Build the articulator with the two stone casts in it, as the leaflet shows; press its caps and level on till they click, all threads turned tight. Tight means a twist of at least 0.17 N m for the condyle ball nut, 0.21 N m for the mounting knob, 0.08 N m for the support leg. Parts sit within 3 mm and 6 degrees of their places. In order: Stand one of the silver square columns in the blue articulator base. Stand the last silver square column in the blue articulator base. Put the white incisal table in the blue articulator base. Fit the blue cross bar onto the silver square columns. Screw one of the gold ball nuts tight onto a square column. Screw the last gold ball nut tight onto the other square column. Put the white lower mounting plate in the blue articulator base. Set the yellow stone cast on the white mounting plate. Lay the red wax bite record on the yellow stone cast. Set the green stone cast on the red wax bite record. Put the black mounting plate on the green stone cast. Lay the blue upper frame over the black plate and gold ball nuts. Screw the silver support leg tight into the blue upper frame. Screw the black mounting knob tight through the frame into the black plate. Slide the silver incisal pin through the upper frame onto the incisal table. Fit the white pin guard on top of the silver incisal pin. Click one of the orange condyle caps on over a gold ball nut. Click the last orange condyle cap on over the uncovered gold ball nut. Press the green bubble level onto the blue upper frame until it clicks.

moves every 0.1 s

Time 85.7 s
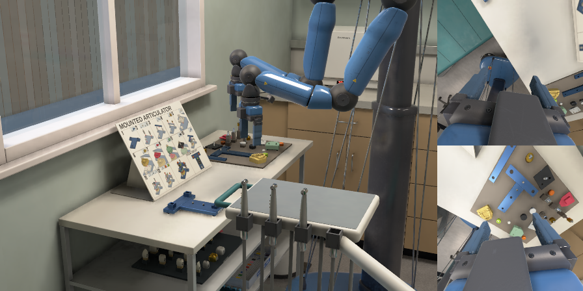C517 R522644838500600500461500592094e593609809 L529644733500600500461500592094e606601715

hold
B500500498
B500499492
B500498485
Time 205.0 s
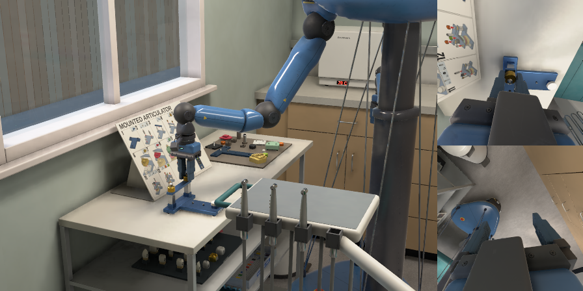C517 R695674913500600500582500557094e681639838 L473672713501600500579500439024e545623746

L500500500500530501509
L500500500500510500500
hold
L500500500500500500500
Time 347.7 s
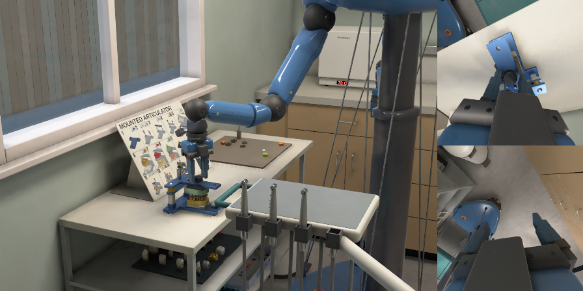C517 R695666913500600500582500557094e681631838 L484664693501600500421501438039e549615738

L500500500499447500500
L500500500500447500500
L501500500500447500500
L500500500500446500500
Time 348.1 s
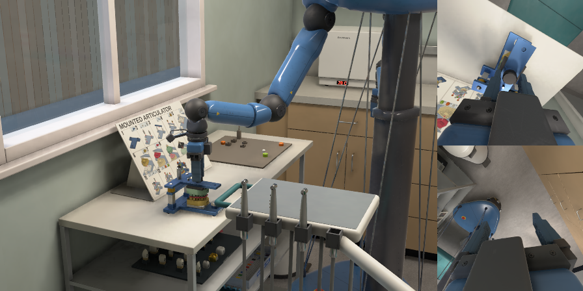C517 R695666913500600500582500557094e681631838 L484664693501600500492500400039e549615738

L500500500499450500500
L500499500499470500500
L500499500500490500500
hold
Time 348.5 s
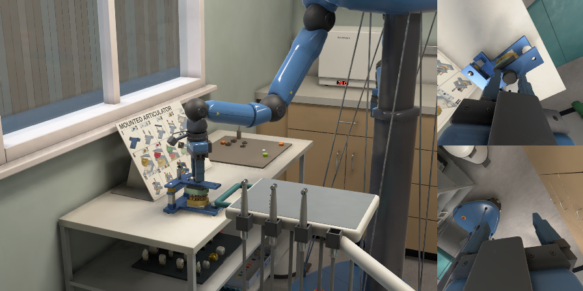C517 R695666913500600500582500557094e681631838 L484664693501600500529500404039e549615738

L500500500500500500461
hold
hold
hold
hold
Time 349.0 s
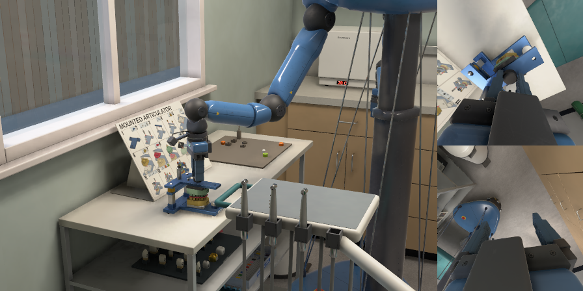C517 R695666913500600500582500557094e681631838 L484664693501600500529500404031e549615738

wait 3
L501501500
L501502500500504500500
L500503500500523500500
L500503500500543500500
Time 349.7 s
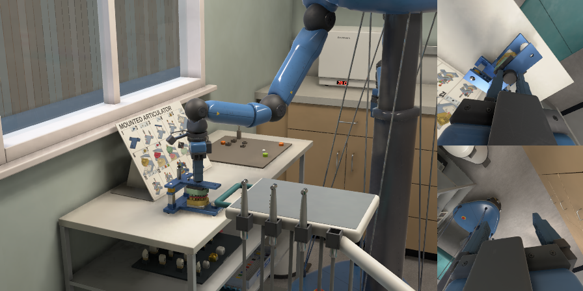C517 R695666913500600500582500557094e681631838 L484664693500600500505500400031e549615738

L500503500501551500500
L500503500501552500500
L501503500500553500500
L501503500500553500500
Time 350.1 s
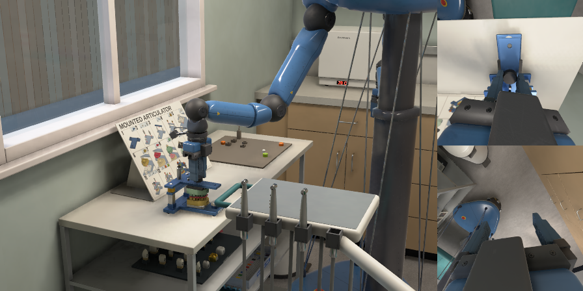C517 R695666913500600500582500557094e682631838 L484664693500600500432500427031e549615738

L500503500500553499500
L500503500500553499500
L501503500501553500500
L501503500501553500500
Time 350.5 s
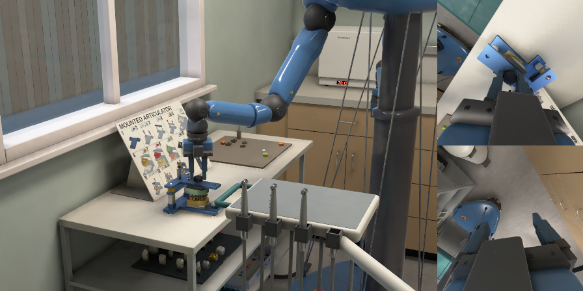C517 R695666913500600500582500557094e681631838 L484664693500600500400500499031e549615738

L501503500500552499500
L500503500500553499500
L500503500500553499500
L501503500500553500500
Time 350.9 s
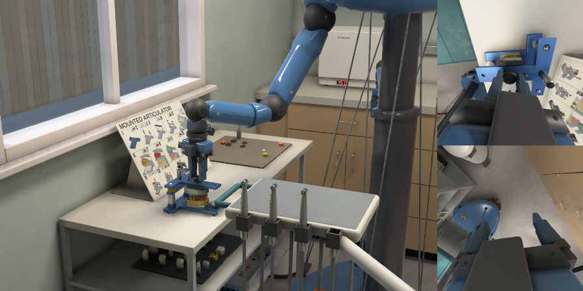C517 R695666913500600500582500557094e681631838 L484664693500600500430500571031e549615738

L501503500500553500500
L500503500500553499500
L500503500500553499500
L501503500500553499500
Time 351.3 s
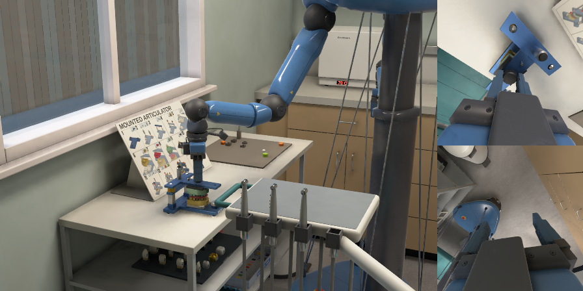C517 R695666913500600500582500557094e681631838 L484664693500600500493500600031e549615738

L501503499500553500500
L500503500500553500500
L500503500500553500500
L500503500500552500500
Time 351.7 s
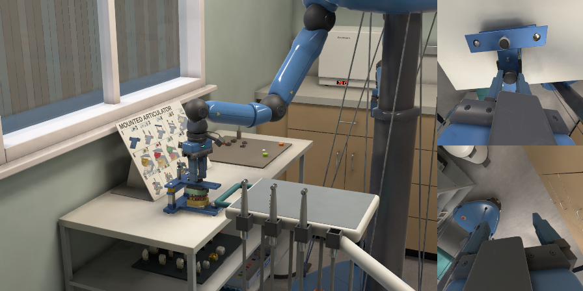C517 R695666913500600500582500557094e681631838 L484664693500600500574500567031e549615738

L500503500500552500500
L500503500500553500500
L500503500500553500500
L500503500500553500500
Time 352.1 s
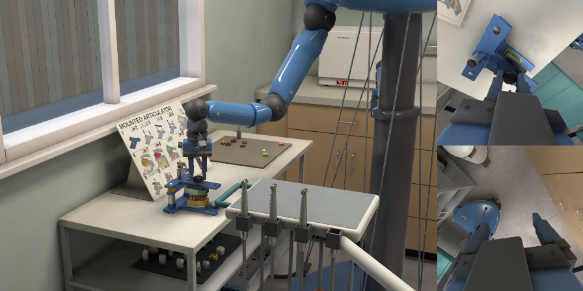C517 R695666913500600500582500557094e681631838 L484664693500600500600500493031e549615738

L500503500500553500500
L501502500500550500500
L501501500500537500500
L500500500500521500510
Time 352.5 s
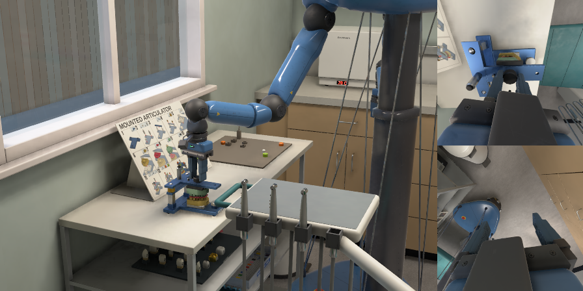C517 R695666913500600500582500557094e681631838 L484664693500600500576500435031e549615738

L500500500500509500509
hold
hold
L500499500500496500500
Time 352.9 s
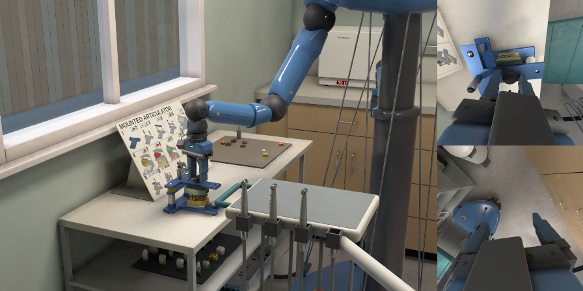C517 R695666913500600500582500557094e681631838 L484664693500600500574500432040e549615738

L500500500500477500500
L500500500500457500500
L501500500500449500500
L501499500500448500500
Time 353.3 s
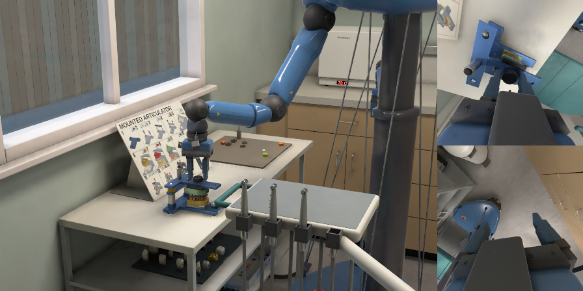C517 R695666913500600500582500557094e681631838 L484664693500600500599500490040e549615738

L500500500500447500500
L500500500500446500500
L500500500500447500500
L500500500500447500500
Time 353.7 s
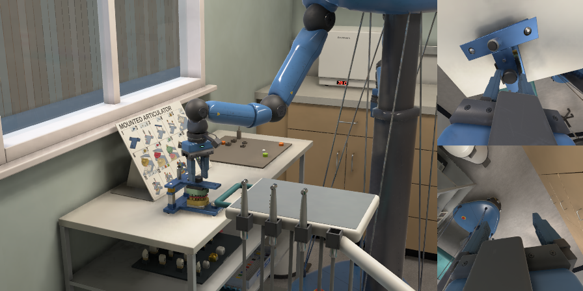C517 R695666913500600500582500557094e681631838 L484664693500600500575500566040e549615738

L500500500500447500500
L500500500500447500500
L500500500500447500500
L500499500500447500500
